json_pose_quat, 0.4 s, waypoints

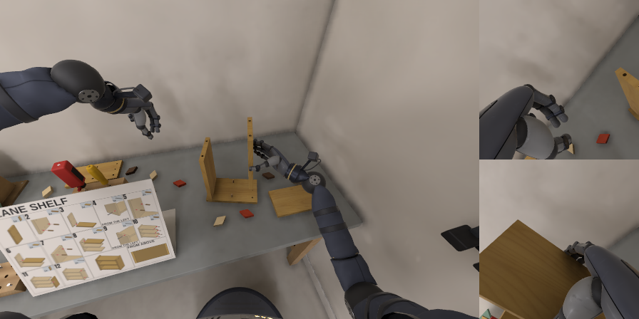R 547 -41 239, 0 100 0, 100 0 1, 96, tips 15 -12 121, 21 118 116, 3 118 117, -13 118 114, -28 111 97. L 546 270 345, 1 0 -100, -100 9 -1, 16, tips 15 -32 124, 24 -62 125, 6 -62 125, -10 -40 66, -22 -39 59. Base. Head 0 47. Camera 121 0 671, 69 0 -73, 0 -100 0
{"right": {"position": [0.547, -0.041, 0.239], "rotation": [0.498, -0.498, -0.501, -0.503], "gripper": 0.096, "thumb": [0.015, -0.012, 0.121], "index": [0.021, 0.118, 0.116], "middle": [0.003, 0.118, 0.117], "ring": [-0.013, 0.118, 0.114], "little": [-0.028, 0.111, 0.097]}, "left": {"position": [0.546, 0.270, 0.345], "rotation": [0.005, -0.674, 0.739, -0.003], "gripper": 0.016, "thumb": [0.015, -0.032, 0.124], "index": [0.024, -0.062, 0.125], "middle": [0.006, -0.062, 0.125], "ring": [-0.010, -0.040, 0.066], "little": [-0.022, -0.039, 0.059]}, "base": [0.000, 0.000, 0.000], "head": [0.000, 0.821]}

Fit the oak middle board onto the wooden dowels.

{"right": {"position": [0.553, -0.041, 0.236], "rotation": [0.499, -0.499, -0.500, -0.501], "thumb": [0.017, 0.011, 0.125], "index": [0.021, 0.104, 0.122], "middle": [0.004, 0.114, 0.118], "ring": [-0.012, 0.116, 0.115], "little": [-0.029, 0.113, 0.095]}, "left": {"position": [0.552, 0.270, 0.342], "rotation": [0.001, -0.674, 0.739, 0.001], "gripper": 0.015, "thumb": [0.015, -0.031, 0.124], "middle": [0.006, -0.063, 0.125], "little": [-0.021, -0.039, 0.059]}, "base": [-0.003, 0.000, 0.000]}
